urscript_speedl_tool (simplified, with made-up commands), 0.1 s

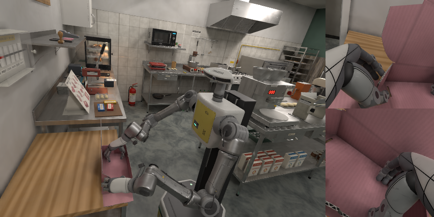R -206 767 868, -1 100 0, -95 -1 -32, 60, tips 12 12 134, 25 88 136, 7 89 135, -12 89 131. L -169 732 668, -39 60 69, 90 10 42, 32, tips 15 -29 133, 25 -76 135, 7 -77 135, -11 -76 131. Base. Camera 785, 5 40 91, 99 -13 0

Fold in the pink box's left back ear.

right: speedl(in_tool([0.000, 0.000, 0.000, 0.00, 0.00, 0.00]), a=5)
right: rq_move(107)
right: set_thumb([0.000, 0.000, 0.000])
right: set_index([0.001, 0.010, 0.002])
right: set_middle([0.000, 0.000, 0.000])
right: set_ring([0.000, 0.000, 0.000])
left: speedl(in_tool([0.078, 0.053, 0.088, 0.53, -0.35, 0.18]), a=5)
left: rq_move(176)
left: set_thumb([-0.003, 0.050, 0.012])
left: set_index([0.005, -0.030, 0.005])
left: set_middle([0.000, 0.005, 0.010])
left: set_ring([0.000, -0.020, 0.000])
set_base([0.000, 0.000, 0.00])
